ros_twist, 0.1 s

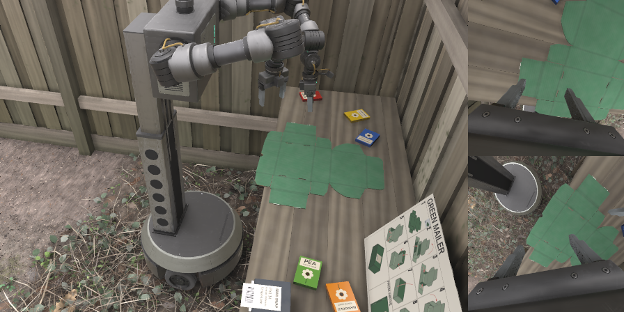R 384 -15 1098, 0 2 -100, 70 71 2, 88. L 540 185 963, 14 -12 -98, -1 -99 12, 78. Base. Camera 504 -1369 1948, -15 75 -65, 98 20 1

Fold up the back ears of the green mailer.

right_twist: {linear: {x: 0.120, y: -0.100, z: -0.118}, angular: {x: 0.05, y: 0.04, z: -1.30}}
right_gripper: {position: 0.082}
left_twist: {linear: {x: 0.065, y: -0.018, z: -0.070}, angular: {x: 0.00, y: 0.12, z: 0.01}}
left_gripper: {position: 0.071}
cmd_vel: {linear: {x: 0.000, y: 0.000}, angular: {z: 0.00}}
